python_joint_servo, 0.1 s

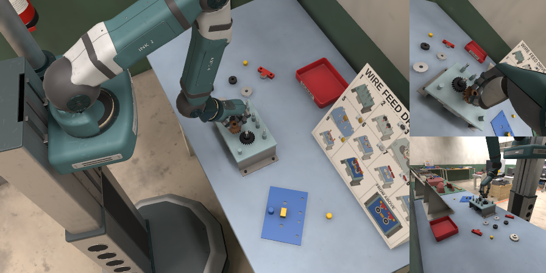R joints -13 65 136 -58 0, 393 92 980, 0 0 -100, 97 23 0, 15, tips 15 32 124, 24 61 125, 6 62 125. Torso joints 937. Base. Camera 315 -617 2138, -1 51 -86, 98 -18 -12
arm.servo_j([-0.226, 1.126, 2.380, -1.011, -0.003])
arm.gripper.move(0.015)
arm.move_thumb(0.015, 0.032, 0.124)
arm.move_index(0.024, 0.061, 0.125)
arm.move_middle(0.006, 0.062, 0.125)
torso.move(0.937)
base.move(0.000, 0.000, 0.000)

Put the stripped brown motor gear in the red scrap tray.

arm.servo_j([-0.242, 1.031, 2.370, -0.906, -0.001])
arm.gripper.move(0.000)
arm.move_thumb(0.016, 0.042, 0.121)
arm.move_index(0.023, 0.057, 0.123)
arm.move_middle(0.006, 0.057, 0.123)
